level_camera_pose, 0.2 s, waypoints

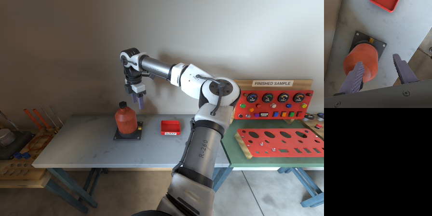R -121 385 519, 1 100 0, 60 0 -80, 58. Base. Camera 1472, 0 63 78, 100 0 0
R470596380501600500560500420058 B500500500

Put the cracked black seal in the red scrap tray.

R483602376501600499566499425058
